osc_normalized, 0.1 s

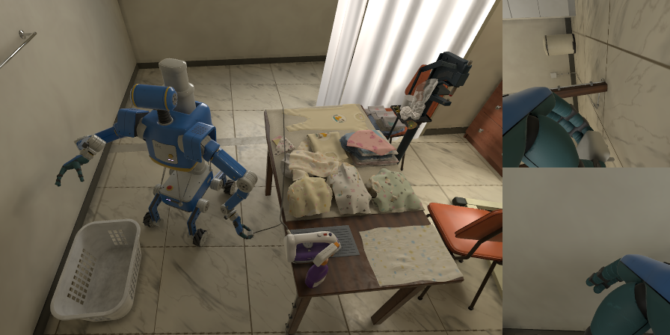R 547 -229 801, 80 47 -37, 47 -88 -10, 96, tips 15 -12 123, 21 106 124, 4 106 125. L 175 549 220, -24 74 -63, -92 -39 -10, 29, tips 13 -25 124, 19 -69 125, 4 -70 125. Base. Camera 1040 904 1837, -64 -25 -73, -37 93 0

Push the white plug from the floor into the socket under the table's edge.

[0.000, 0.000, 0.000, 0.000, 0.000, 0.000, -1.00, 0.000, 0.000, 0.000, 0.000, 0.000, 0.000, 0.000, 0.000, 0.000, 0.075, 0.065, 0.098, 0.094, 0.044, -0.024, 0.71, 0.000, 0.000, 0.000, -0.001, -0.011, 0.008, 0.000, 0.000, 0.000, 0.000, 0.000, 0.000]
